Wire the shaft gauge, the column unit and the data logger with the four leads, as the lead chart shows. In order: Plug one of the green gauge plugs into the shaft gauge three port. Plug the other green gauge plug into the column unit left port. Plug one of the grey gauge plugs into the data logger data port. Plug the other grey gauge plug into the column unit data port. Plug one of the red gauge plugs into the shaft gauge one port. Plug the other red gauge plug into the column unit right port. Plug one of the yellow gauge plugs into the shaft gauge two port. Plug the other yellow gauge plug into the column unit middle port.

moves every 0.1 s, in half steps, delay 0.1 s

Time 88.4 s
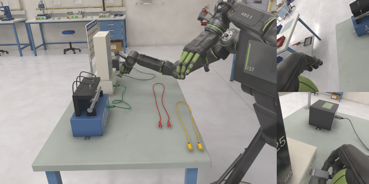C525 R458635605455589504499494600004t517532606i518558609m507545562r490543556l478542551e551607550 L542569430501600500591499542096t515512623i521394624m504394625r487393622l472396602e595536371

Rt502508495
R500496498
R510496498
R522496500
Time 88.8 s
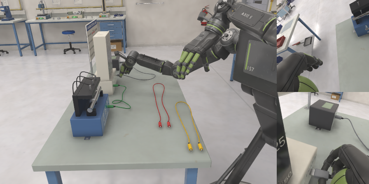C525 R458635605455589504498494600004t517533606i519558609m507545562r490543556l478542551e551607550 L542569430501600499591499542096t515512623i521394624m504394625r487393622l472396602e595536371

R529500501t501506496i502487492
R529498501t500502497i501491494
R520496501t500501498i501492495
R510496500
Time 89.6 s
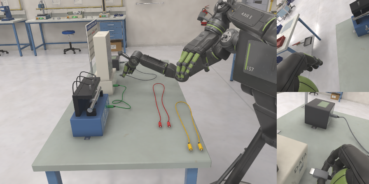C525 R463635605455589504498494600005t519531606i518558608m507545562r490543556l478542551e555612550 L542569430501600500591499542096t515512623i521394624m504394625r487393622l472396602e595536371

R504494499
R506494499
hold
hold
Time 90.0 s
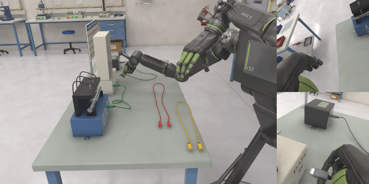C525 R463635606455589504498494600005t519531606i518558608m507545562r490543556l478542551e555612551 L542569430501600500591499542096t515512623i521394624m504394625r487393622l472396602e595536371

R502496500
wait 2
R497496496498500502500
R493494495496502503500
R487494494494502503500
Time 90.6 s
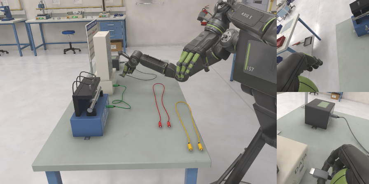C525 R462635605454589503499495600005t519531606i518558608m507545562r490543556l478542551e555611550 L542569430501600500591499542096t515512623i521394624m504394625r487393622l472396602e595536371

R485494494
R485496496498500502500
R489496498
R492496499
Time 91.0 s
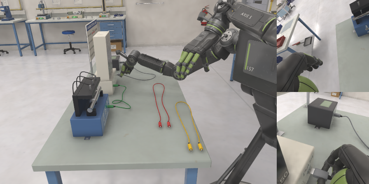C525 R458635605453588502499498600005t519531606i518558608m507545562r490543556l478542551e552609550 L542569430501600500591499542096t515512623i521394624m504394625r487393622l472396602e595536371

R494496499
Rt499502498i501492496
R495496497t500504497i502491495
R495496497500500500500t500505497i502490494
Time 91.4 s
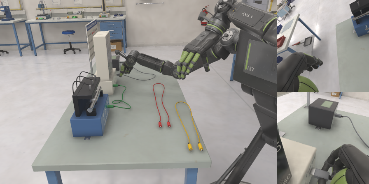C525 R458635605452588502500498600005t517531606i518558608m507545562r490543556l478542551e551607549 L542568430501600500591500542096t515512623i521394624m504394625r487393622l472396602e595536371

R498496498t501506497i502488494
Rt502507496i503487492
Rt502508495i503485491
R500496498
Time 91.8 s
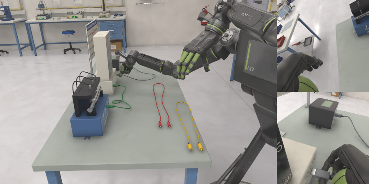C525 R457635605453588502500498600004t516533606i518558608m507545562r490543556l478542551e550607549 L542569430501600500591499542096t515512623i521394624m504394625r487393622l472396602e595536371

R510496498i503486491
R520496499
R528498499t501506496i502488492
R531496501t500501498i501491495
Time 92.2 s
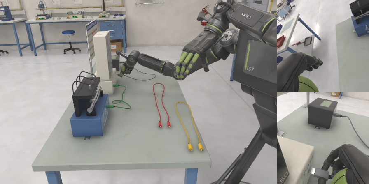C525 R459635605453588502499498600004t517533606i519558609m507545562r490543556l478542551e552609550 L541569430501600500591499542096t515512623i521394624m504394625r487393622l472396602e595536371

R522496500t500500498i500492495
hold
Rt500501499
hold
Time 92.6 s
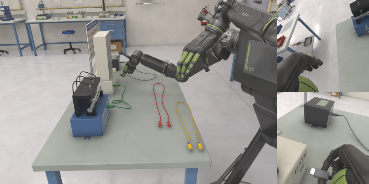C525 R463635605452588502499498600005t518531606i519558608m507545562r490543556l478542551e555612550 L542568430501600500591499542096t515512623i521394624m504394625r487393622l472396602e595536371

hold
R496498501498502498500
R492500501497502496500
R486500500497502496500
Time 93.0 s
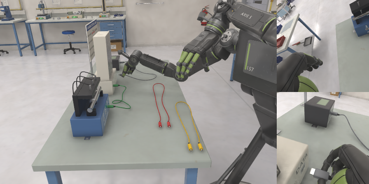C525 R462635605453589501500499600005t518531606i519557608m507545562r490543556l478542551e554611550 L542569430501600500591499542096t515512623i521394624m504394625r487393622l472396602e595536371

R482500499497502496500
R483498497
R489498498
R492496499
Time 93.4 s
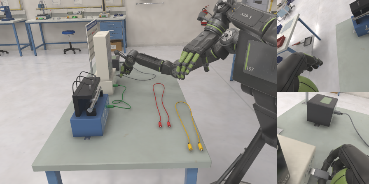C525 R458636605456590500501500600005t517531606i519557608m507545562r490543556l478542551e550606550 L541569430501600500591499542096t515512623i521394624m504394625r487393622l472396602e595536371

R494494499
R495496497t502503498i501492496
R495496497t503505497i501491495
Rt502506497i501489495
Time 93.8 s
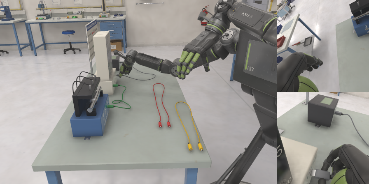C525 R457636606456590501501500600005t517531606i519558608m507545562r490543556l478542551e548604550 L542568430501600499591500542096t515512623i521394624m504394625r487393622l472396602e595536371

R497496496t502507496i502488494
Rt502508495i502487493
Rt502509494i501486491
Ri496486490
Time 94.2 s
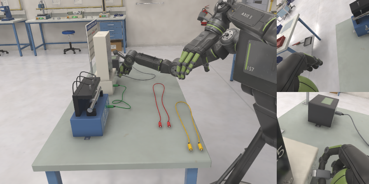C525 R457636606456590501501500600003t516533607i526557609m507545562r490543556l478542551e548603550 L542569430501600499591499542096t515512623i521394624m504394625r487393622l472396602e595536371

Rt504508495i497485490
Ri503487492
hold
hold
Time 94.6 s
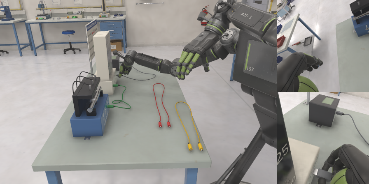C525 R456636605456590500501500600003t517533606i518558608m507545562r490543556l478542551e548603549 L542569430501600500591499542096t515512623i521394624m504394625r487393622l472396602e595536371

R512496502
R525496504
R531498503
R531498503t500504497i502491495
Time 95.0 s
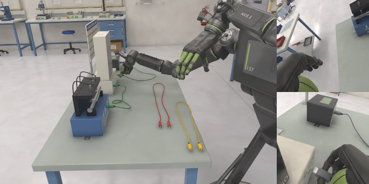C525 R459636606455589500501500600003t519533606i518558608m507545562r490543556l478542551e550606550 L541569430501600499591499542096t515512623i521394624m504394625r487393622l472396602e595536371

R520496501t499500498i501493497
hold
Ri501493496
hold
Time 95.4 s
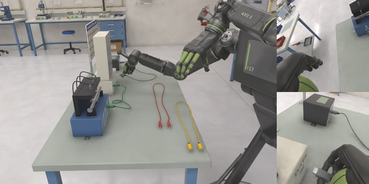C525 R462636606455589500501500600005t519531606i518557608m507545562r490543556l478542551e553609550 L542569430501600500591499542096t515512623i521394624m504394625r487393622l472396602e595536371

R504498499
hold
R504496499496500501500
R502494498492502501500
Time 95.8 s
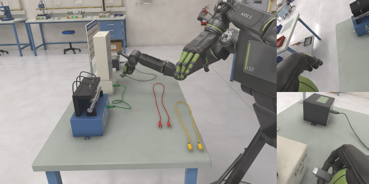C525 R462636606455589500501501600005t519531606i518557608m507545562r490543556l478542551e553609550 L542569430501600500591499542096t515512623i521394624m504394625r487393622l472396602e595536371

R497492496488504502500
R495492493481506505500
R495492493475508506500
R495492493473508507500
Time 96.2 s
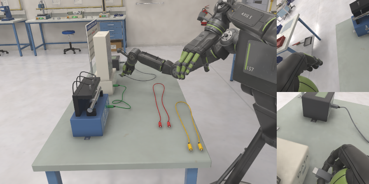C525 R461636605453588491505513599005t519531606i518557608m507545562r490543556l478542551e551607550 L542569430501600500591499542096t515512623i521394624m504394625r487393622l472396602e595536371

R493492493476506504500
R491492493484504503500
R489494496490502502500
R491496497
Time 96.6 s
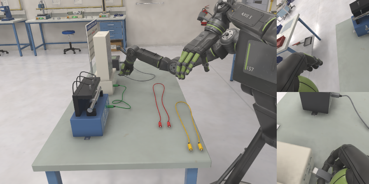C525 R458635604450584480508528596005t519531606i518557608m507545562r490543556l478542551e547601551 L542569430501600499591499542096t515512623i521394624m504394625r487393622l472396602e595536371

R491494497
R493496497
R496496499
R496496499t500504498i502492496
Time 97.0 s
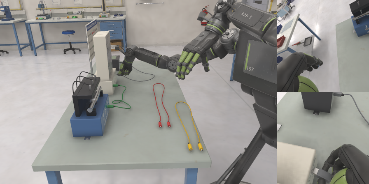C525 R456635604450584479509529595005t518531606i518557608m507545562r490543556l478542551e545598551 L542569430501600500591499542096t515512623i521394624m504394625r487393622l472396602e595536371

Rt500505498i502491496
Rt499503498i501492496
R504496497t499501499i500493497
R504496497i501493496
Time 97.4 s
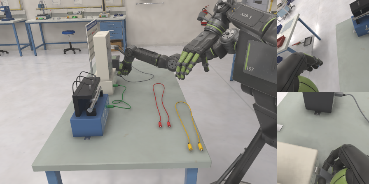C525 R455635604450584479508529595004t518532606i518558608m507545562r490543556l478542551e544596551 L541569430501600500591499542096t515512623i521394624m504394625r487393622l472396602e595536371

Rt500501499
hold
hold
hold
